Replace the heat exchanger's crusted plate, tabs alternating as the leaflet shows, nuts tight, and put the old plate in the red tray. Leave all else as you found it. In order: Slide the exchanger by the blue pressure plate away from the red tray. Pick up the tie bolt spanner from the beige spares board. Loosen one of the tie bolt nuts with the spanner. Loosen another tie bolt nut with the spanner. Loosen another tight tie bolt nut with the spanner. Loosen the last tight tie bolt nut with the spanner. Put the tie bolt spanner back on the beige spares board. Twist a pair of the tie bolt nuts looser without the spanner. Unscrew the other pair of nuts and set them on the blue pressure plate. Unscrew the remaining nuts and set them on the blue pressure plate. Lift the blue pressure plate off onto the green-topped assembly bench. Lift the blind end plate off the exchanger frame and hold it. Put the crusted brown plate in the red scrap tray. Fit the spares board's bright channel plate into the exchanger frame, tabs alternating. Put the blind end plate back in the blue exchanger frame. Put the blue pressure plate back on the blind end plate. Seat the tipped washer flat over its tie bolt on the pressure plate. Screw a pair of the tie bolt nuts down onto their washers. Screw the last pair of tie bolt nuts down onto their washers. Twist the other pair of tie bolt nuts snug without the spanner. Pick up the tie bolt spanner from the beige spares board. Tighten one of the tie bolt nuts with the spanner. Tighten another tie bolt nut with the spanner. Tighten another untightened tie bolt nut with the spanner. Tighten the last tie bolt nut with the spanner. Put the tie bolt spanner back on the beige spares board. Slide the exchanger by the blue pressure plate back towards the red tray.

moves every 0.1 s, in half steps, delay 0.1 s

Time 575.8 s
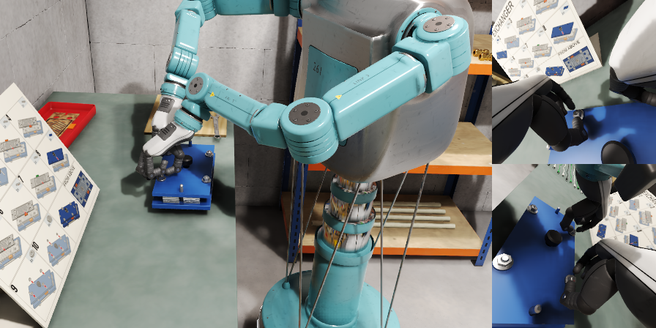C529 R460643519500600500461500408008t518531607i518563608m507544574e472567609 L461643487500600501583500556008t518470607i518437608m506456574e535591449

hold
R499500501500500500500t500503500i501495500 L499500499500504500500i501505500
Rt500498499i500495500 L499500499500506500500i501505500
R500500500500504500500i500495500 L500500500500506500500t500503499i500503500
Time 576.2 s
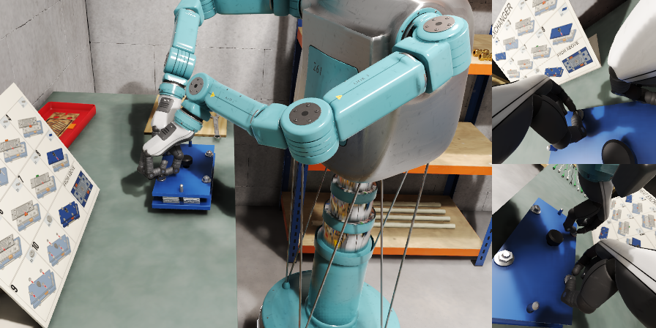C529 R460643519500600500465500406002t518534607i519558608m507544574e472567609 L461643487500600501585500553001t518466607i518442608m506456574e535591449

R500502500500506500500t500503497i500496497 L500502500500506500500t501494496i501507496m500500499
R501502501500508500500t501512494i502489492m500500498 L501502501500506500500t502486491i503514490m500500497
R500502503500508500500t502520489i504483487m500500497 L501502501499506499500t503479487i505519486
R501502501500514500500t503521488i505480485 L501502501499514499500m500500497
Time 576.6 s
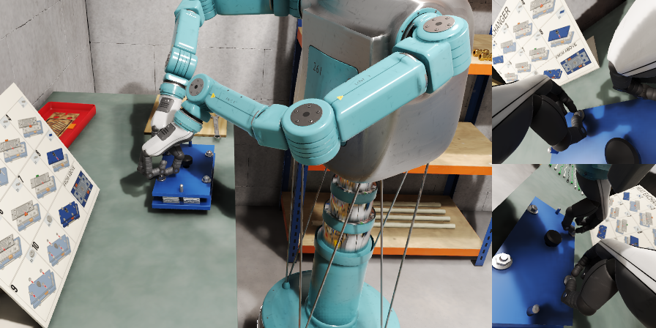C529 R460643519500600500461500408002t517534606i518557608m507544573e472568609 L461643487500600500587500550001t518466606i518443608m506456573e536591448

R501502501501542499500t503522487i505479485m500500497 L499502501500552500500t503478486i505521485m500500497
R502502504501576499500m500500497 L499502501500590500500m500500497
R502502504500594500500i505478484m500500497e498540468 L497502503500610500500m500500497
R502504504499596501500m500500497 L499504504500612500500m500500497e513460452
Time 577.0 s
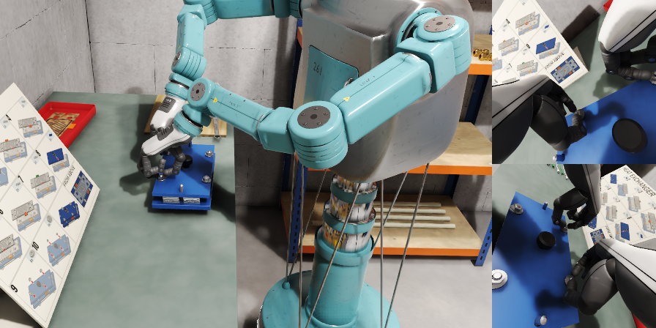C529 R460642519501600501431501428001t516534607i518558609m507544569e473574606 L460642487500600500600500509001t519465606i518442608m506456569e540588438

R503504503499586501500 L500504503501602499500
R503502503500576500500m500500497 L500504503500590500500t501479486m500500497
R503502503500572500500 L500504503500584500500
R503504503500570500500m500500497e501524441 L500502503500582500500m500500497
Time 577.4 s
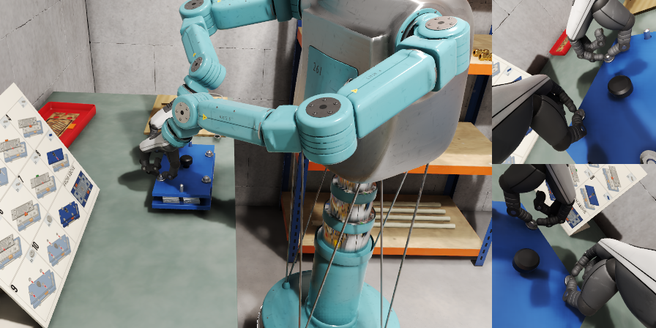C529 R460642519500600500402500478001t517534607i519558609m507544566e472580595 L460642487501600500582499443001t519465606i518442608m506456566e539583436

R503504503501570499500 L501502501500584500500
R506504503501566499500 L503502503501578501500
R506504503500550500500m500501499 L503502503501558501500m500499499
R506502503500534500500 L503502503500540500500
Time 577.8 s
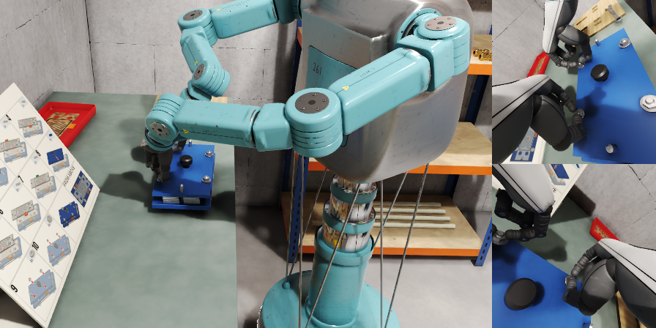C529 R460642519500600500403500524001t517534607i519558609m507544564e473585584 L459642487500600500541500409001t519465607i518442609m506456563e533584445

R504502501501526499500 L504502501500532500500
R504504501501524499500e504504479 L504502501500528500500
R506504500500524500500 L504502501500528500500
R506504500500524500500e498492479 L503502500497528500500
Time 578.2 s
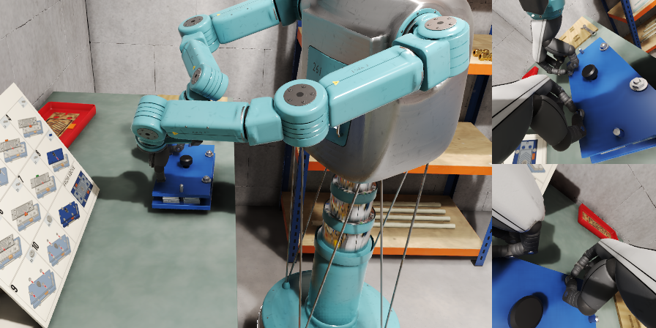C529 R460642519500600500409500542002t517534607i519557609m507545563e474586580 L459642488500600501520501402001t519465607i518442609m506455563e529582453

R506504500501522499500 L503504500499528499500
R506504500501522499500e498488479 L504504501499528499500e469470592
R506502500500518500500 L507502501500522500500e477472583
hold
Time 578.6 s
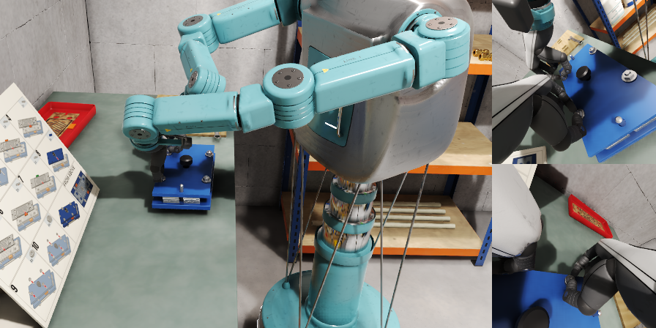C529 R460642519500600500417500556002t517534607i519558609m507545563e473584576 L459642488500600501501501400001t519465607i518442609m506455563e524577468

hold
hold
Rt503515491i503485490 Lt501485491i503515490
Rt501504498i501496498 Lt500496498i501504498
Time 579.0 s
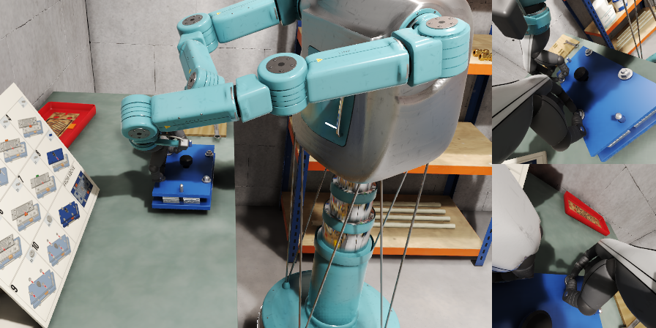C529 R460642519499600500418500558002t517534607i519557609m507545563e474584576 L460642488499600501499501400001t518465607i518442609m506455563e524577469

Rt500499500i500501500 Lt500501500i500499500
Rt500498500i500502500 Lt501502500i499498500
Rt499497500i499502500 Lt501502500i499497500
R503502500t500496500i500503500 Lt501503500i500497500
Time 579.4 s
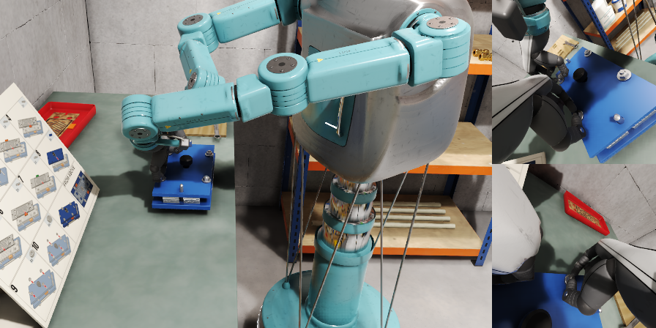C529 R460643519499600500418500558003t517534607i519559609m507545563e474584576 L460643488500600501499501400003t518467607i518441609m506455563e524577469

Rt500494501i499507499m500499503 Lt500506501i499493500m500501504
Rt500496500i499508499m500500506 Lt500504500i500495499m500502507
Rt500498500i499505499m500500506 Lm500501509
Ri500500499m500500506 Lt499500499i500499499
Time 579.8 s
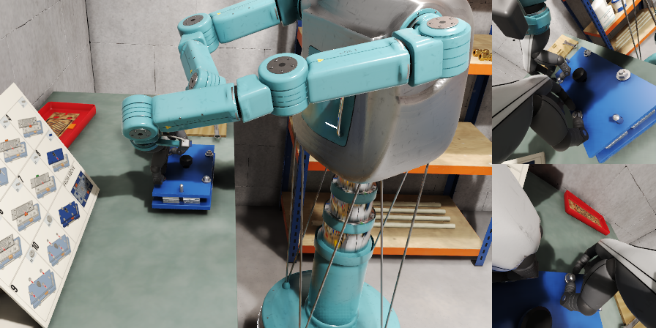C529 R461643519500600500418500557012t517528607i518566608m507544567e474584576 L460643488500600501499501400010t518471607i518435608m506457568e524577469

Rt501501500m499499505 Lm500499505
Rm499499505e496490499 L500498500e502502486
R500496500 L500496500e505504474
R499490499e494480497 L499492499e502500483
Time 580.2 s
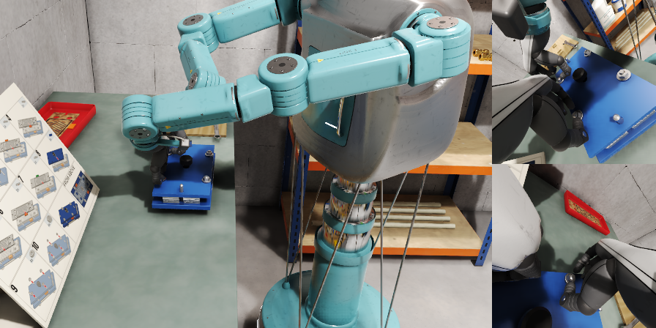C529 R461643519500600500418500557010t517529607i518565608m506543573e473583576 L460642488500600501499501400011t517471606i518435608m506456574e524578467

R500488500e494480497 L499488499e499494499
R500490500 Le499494504
hold
L500502500
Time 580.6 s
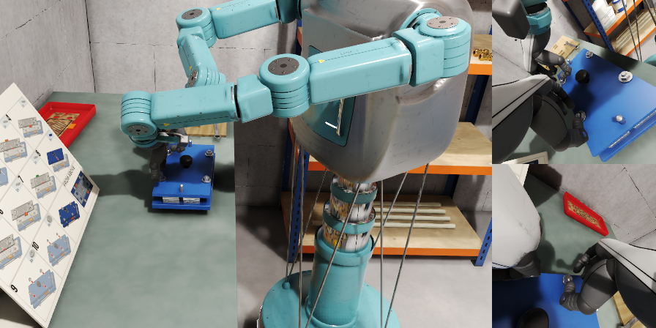C529 R461641519500600500418500557010t518529607i518565608m506543574e473580575 L460641488500600501499501400011t517471606i518435608m506456574e524577467

hold
hold
hold
hold
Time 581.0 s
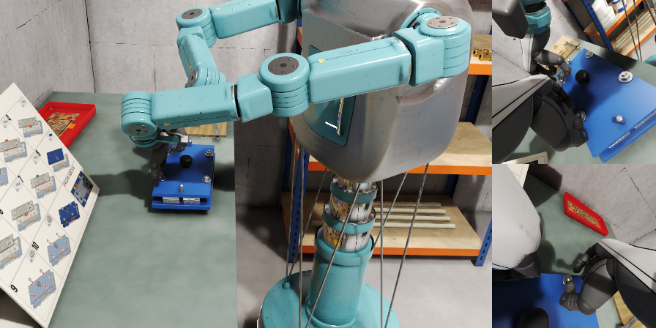C529 R461641519500600500418500557010t518529607i518565608m506543574e473580575 L460641488500600501499501400011t517471606i518435608m506456574e524577467

R500486500e494482500 L500486500
R500470500e490462499 L500470500
R500458500e489450498 L501458499
R500456500e490450499 L500456500
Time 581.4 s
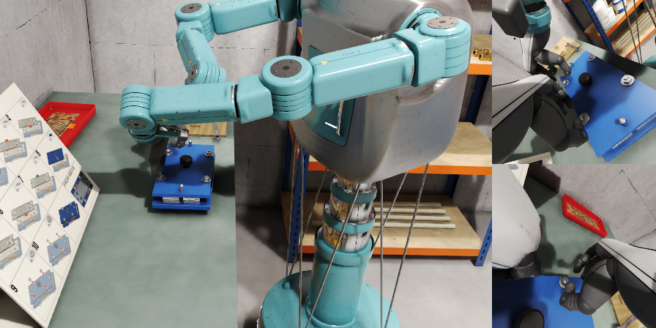C529 R461636519500600500418500557010t518529607i518565608m506543574e471574575 L460636488500600500499500400011t517471606i518435608m506456574e525576461

R499470501e494468500 L500470500
L500488500
R500500500501500499500
R500500500
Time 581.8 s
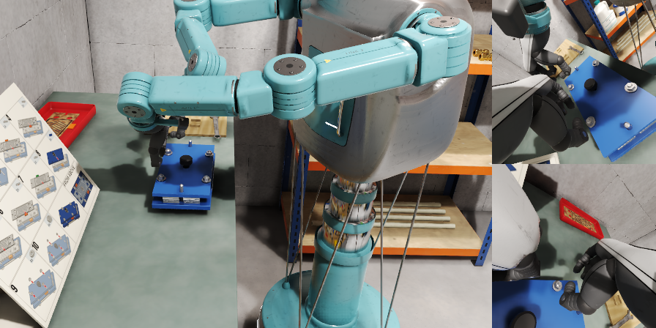C529 R460632519500600500418500557010t518529607i518565608m506543574e470570575 L460632488500600501499501400011t517471606i518435608m506456574e525574458

hold
Lt500501501i500499502m500500501
Lt501507509i499491511m499499510
Lt501521517i500477517m498487533
Lt500531517i504466514m499459548
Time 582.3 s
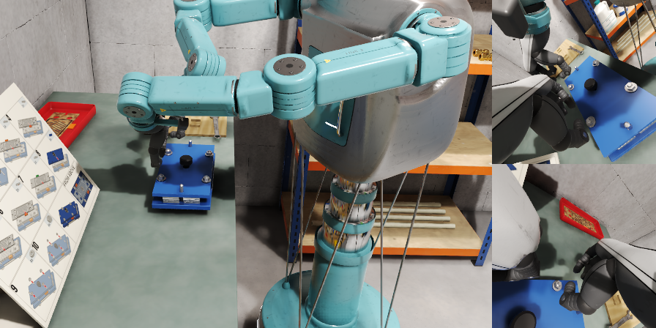C529 R460632519500600500418500557010t518529607i518565608m506543574e470570575 L460632488500600501499501400023t518478615i517425619m506456586e525574459

Lt500530509i504472506m501446540
Lt498523501i506486501m502450520
Lt497512498i504493499m502473503
Lm501487499
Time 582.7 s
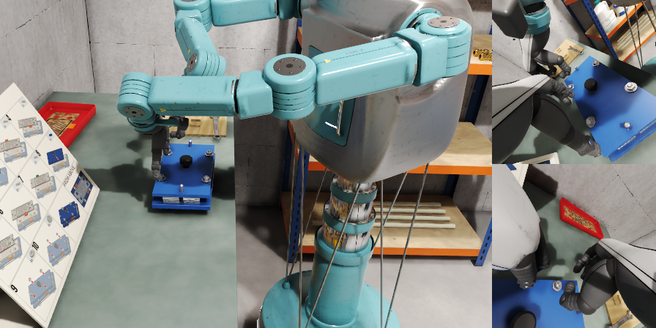C529 R460632519500600500418500557010t518529607i518565608m506543574e470570575 L460632488500600501499501400096t516510624i523397625m506399626e525574459

hold
hold
R503498508500486500500t499497500i499503500e495480514 L506498511499480499500t500494501i500505501m500507500
R506498520500472500500e491466533 L512494522498462496500t500489501i500511501m500513500
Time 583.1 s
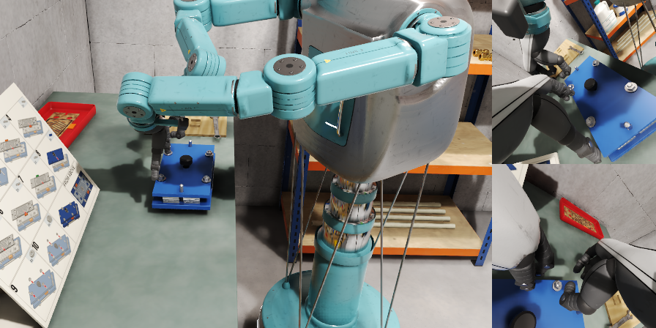C529 R461632520500600500416500555011t518529607i518566608m506543574e470568576 L460632489500600500503500400096t515511623i524395625m507395625e526575455

R507496528500464500500e492468547 L521494530500448494500t500488501i500512501
R508496535500454500500e494476565 L524494542503436494500t500487500i500512500m500512500
R510498539499448499500t500499500e498480572 L528496549504426493500t500488500i500511500m500512500
R513500539499448499500 L528496549507426493500t500488500i500511500m500512500
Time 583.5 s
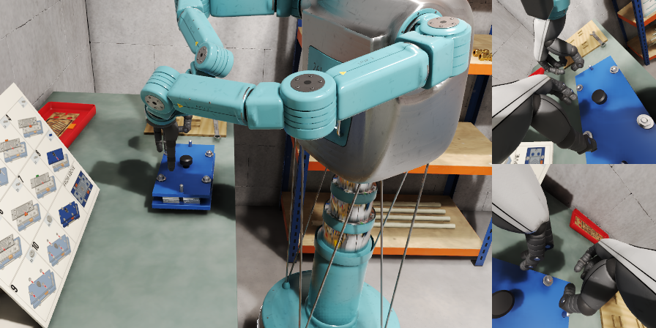C529 R462631527500600500403500526014t517526607i517568608m506543574e469563588 L465631496504600501545499411069t515495624i524411626m507412625e534576440

R511500538500450500500 L530498547507428493500t500487500i500511500m500512500
R510502536500450500500e512500583 L528500546508430494500t500488500i500511500m500512500e511486480
R510502536500450500500e517498584 L528500546508430494500t500490500i500512500m500511500e510518493
R510502539500450500500 L530498547507428496500t500492500i500505500m500505500e509550508
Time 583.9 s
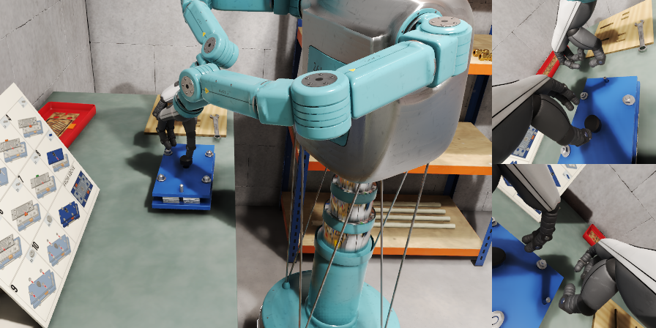C529 R465631534500600500401500490015t517526607i517568608m506543574e471561605 L471631506506599508582500443041t515481624i524425626m507426625e536574435

R510502542500446500500 L528500549508420497500t500498500i500505500m500503500e501554523
R511504544500442500500 L528498551510414498500t500498500e490548540
R511508544500440500500 L530500553508414500500t500498499i500504499m500503499
R511510541499444499500 L530500550508420500500t500501500i500501500m500501500
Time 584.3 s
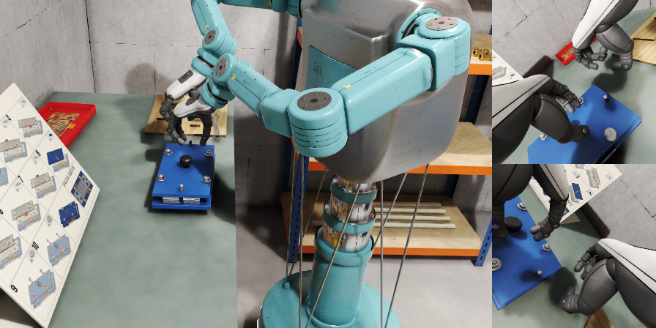C529 R467632543500600500413500451015t517526607i517568608m506543574e478560624 L477630517501599516600500498033t515478624i524430625m507430625e535585443

R510512536499448499500 L527504544509426503500t500499500
R507514528500458500500 L524504536506440503500
R503508514500476500500 L513504521501466501500
L504502507500488500500
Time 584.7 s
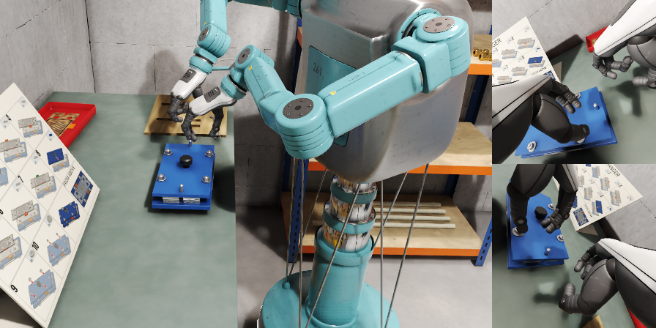C529 R468634549500600499430500428015t517526607i517568608m506543574e486560635 L481631524492598519592500538032t515477624i524430626m507430625e532592455

hold
L500500500
hold
hold
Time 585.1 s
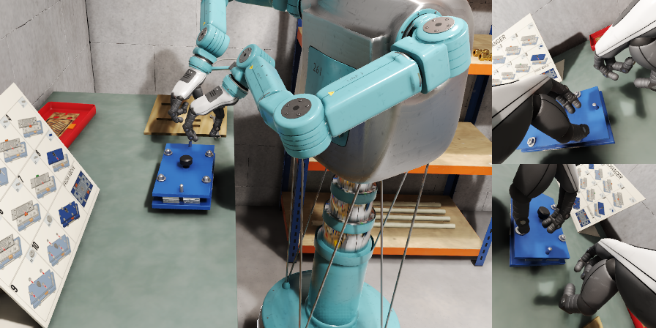C529 R468634549500600500430500428015t517526607i517568608m506543574e486560635 L481631524492598519592500539032t515477624i524430626m507430625e532592456

hold
L499500499
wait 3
B499499494
B497498480
L500500503 B494497463
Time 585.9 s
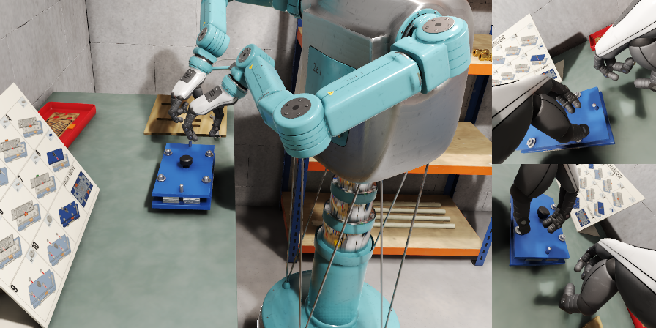C529 R469634550500600500430500429015t517526607i517569608m506543574e489560638 L481631526492598519593500537032t515477624i524430626m507430625e531592457

B491496448
R500500503 B490495438
B489495434
B490495436
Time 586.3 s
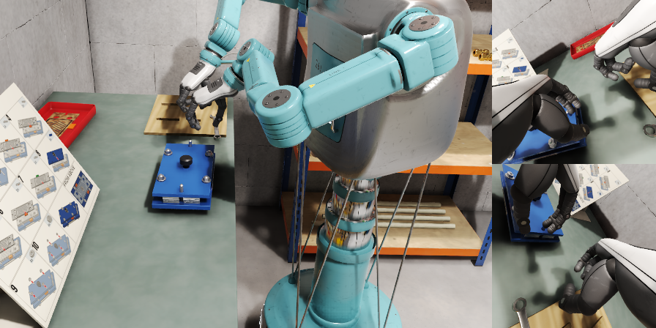C529 R475634573500600499419500441015t517526607i517569608m506543574e511560657 L483631546495598520598500522032t515477624i524430626m507430625e520592472

B491495443
B493496454
B495497470
B498499488
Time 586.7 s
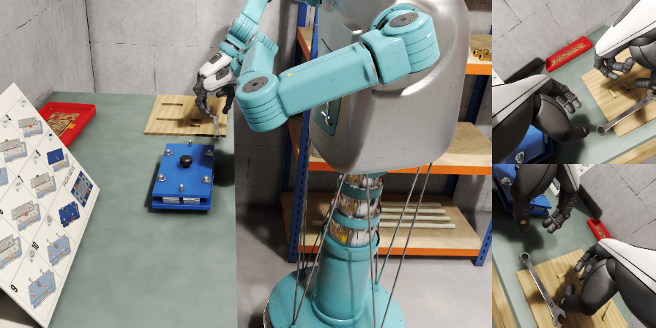C529 R484634593500600499411500455015t517526607i517569608m506543574e531560669 L488631566499598520600500506032t515477624i524430626m507430625e513592485

hold
hold
R499532499 L499532499t500498500i500502500m500501500 B500500499
R500562497 L499564499500498500500t500494499i500504499m500503499
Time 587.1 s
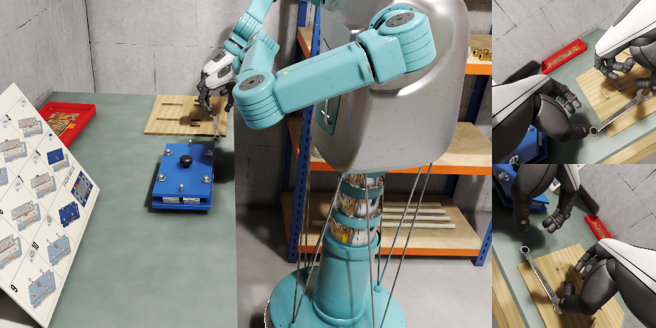C529 R484635594500600499410500456015t517526607i517569608m506543574e530561669 L488631567499598521600500505032t515477624i524430626m507430625e514593485

R498580496500498500500 L498582496t500498500i500502500m500501500
R496576493 L497576494t499500500e515528495
R498560496 L498562496t500502500i500499500
R501542499 L499544499
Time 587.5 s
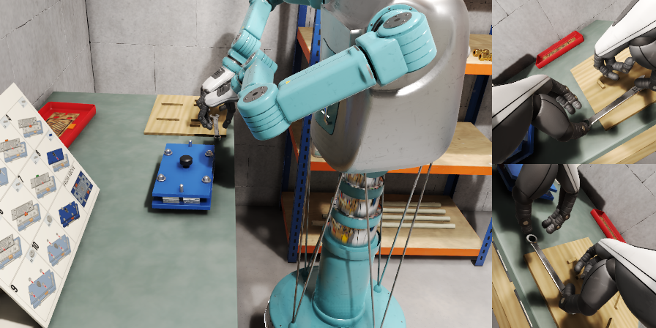C529 R484650593500600500411500455015t517526607i517569608m506543574e526568666 L488647566499598521600500506027t515474624i524432626m507431625e517599484

R500526500 L501530501t500501500
R500518500 L500520500
hold
hold
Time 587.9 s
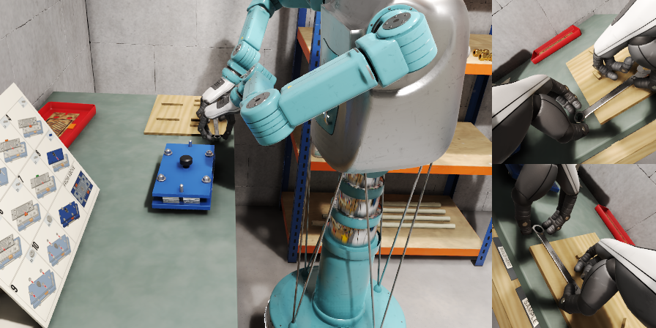C529 R484656593500600500410500455015t517526607i517569608m506543574e525570665 L488653566499598521600500506029t515475624i524431625m507431625e518601484

hold
L500500500
hold
R499500501 L500500500501498499500t500496500i500504500m500505500
R500500503503500500500 L501500501
Lt500496500i500504500
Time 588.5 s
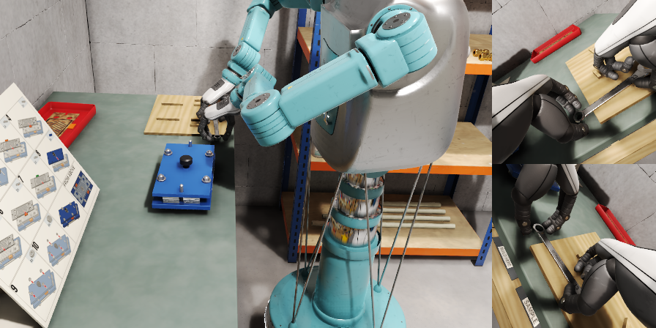C529 R484656593500600500410500455015t517526607i517569608m506543574e525570665 L488653566499598521600500507026t515474624i524433625m507433625e519601484

L500500503t500496500i500504500m500503500
Lt500501500i500499500m499500500
Lt500495499i500502499m500503499
Lt500499500i500501500m500501500
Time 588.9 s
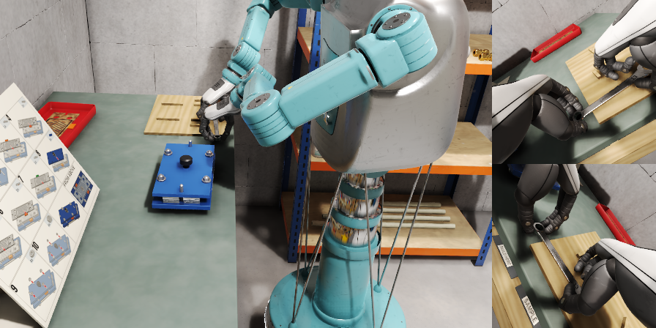C529 R484656594500600501411500455015t517526607i517569608m506543574e525570665 L488653567499598521600500507018t515470624i524436625m506437625e519601485

Lt500496500i500502500m500502500
Lt501490497i499505499m500505498
Lt502482494i499508497m499508496
Lt501485495i499507498m500507497
L500498500497500500500t501488496
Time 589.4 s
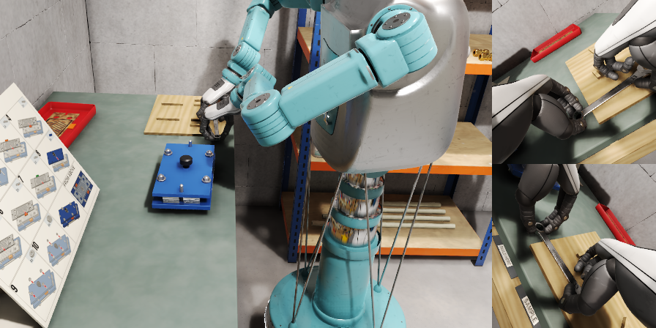C529 R484656594500600501411500455015t517526607i517569608m506543574e525570665 L488653567499598521600500507013t516466623i524438625m506439624e519601485

L499488501492500500500
L499478504484500499500t501489497
L500472506481500496500t500490497
L500470506481500496500t500491497i499505498m499506498
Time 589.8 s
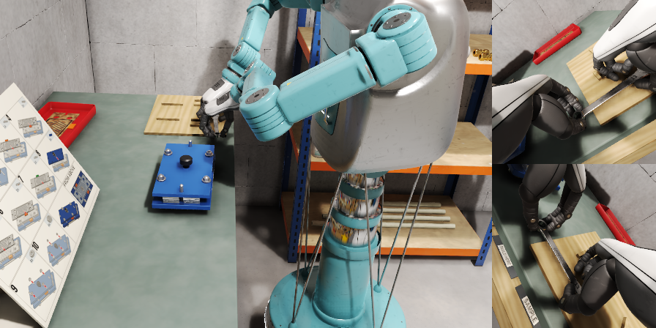C529 R484656594500600501411500455015t517526607i517569608m506543574e525570665 L488649567500599512600499507013t516467624i524439625m507439624e517599489

L500460503t500492498i499504499m499505499
L500452503t500493498m500504499
L500466500i500503499
L500486500499500501500t500494498i500503499m500503499
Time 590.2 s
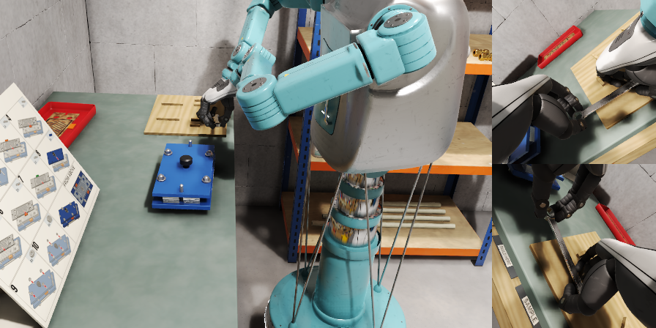C529 R484656594500600501411500455015t517526607i517569608m506543574e525570665 L488642567501600508600499507014t515467624i523438625m506439625e515595492

Lt500495499
L500500500500500500500i499502500m500502499
L500500500t500495499
Rt501505500i501495500
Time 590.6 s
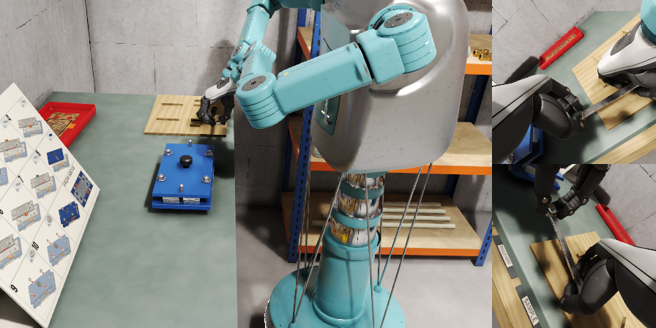C529 R484656594500600501411500455015t517526607i517569608m506543574e525570665 L488641567501600507600499507014t515468624i524438625m506439625e515595492

Lt500496499i500502499
Ri501495500 Lt500497499
Ri500495500 Lt500498499i500501499m500501499
Ri500495500 Lm500501500
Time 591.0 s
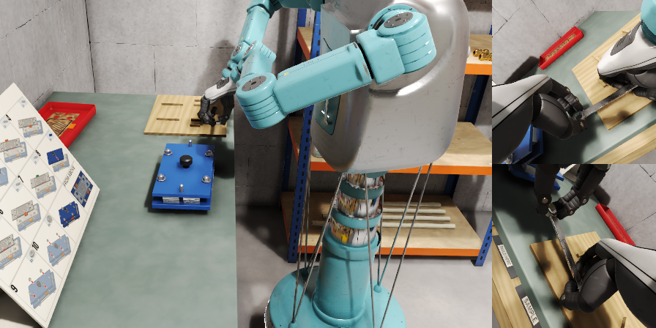C529 R484656594500600501411500455008t518531607i518563608m506543574e525570665 L488641567501600507600499507015t515468624i524438625m506439625e515595492

Rt500501500i500495500 Lt500495499i500502500m500502500
Rt500503500i501495500 Lt500492498i499504499m500504499
Rt500504500i501495500 Lt501489497i499505499m500506498
Ri501495500 Lt500490498m500505498
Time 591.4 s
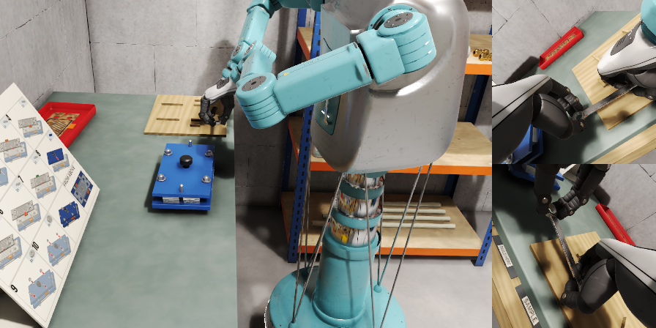C529 R484656594500600501411500455002t518533607i519558608m506543574e525570665 L488641567501600507600499507014t516467624i524438625m507439625e515595492

Rt500504500i501495500 Lt500492498
Rt500503499i500495499 Lt500493498i500504499m499504499
Rt500503499 Lt500495498i500502499m499503499
Rt500503500 Lt500497499m500502499
